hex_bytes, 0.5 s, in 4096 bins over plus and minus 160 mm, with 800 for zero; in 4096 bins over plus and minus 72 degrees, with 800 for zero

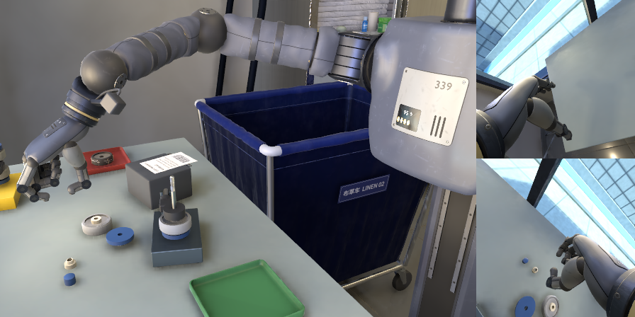R -299 328 610, 1 100 0, -84 1 -54, 15, tips 17 27 106, 17 69 108, 6 44 74, -10 40 66, -21 39 59. L 219 236 212, 0 100 0, 85 0 52, 96, tips 15 12 123, 21 -106 124, 4 -106 125, -13 -107 122, -28 -104 102. Base. Camera 465, 0 39 92, 100 1 0

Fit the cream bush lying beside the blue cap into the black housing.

7FB833C61800800800DAD7FC7F78027FD7F980180080080E8017FF8098017FE812800800800800800800000800800800800800800800800800800800800800800800800800800
